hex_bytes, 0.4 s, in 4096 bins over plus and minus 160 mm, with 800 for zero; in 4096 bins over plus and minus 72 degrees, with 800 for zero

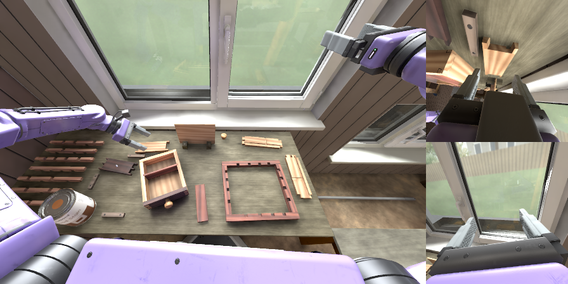R 323 116 410, -23 7 97, 97 -7 23, 94. L -320 530 412, 64 77 4, -7 0 100, 73. Base. Head 3 53. Camera 583, 0 79 61, 100 0 0

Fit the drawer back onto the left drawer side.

8008008008008008000007DD7EB80B800800800394800800800800800
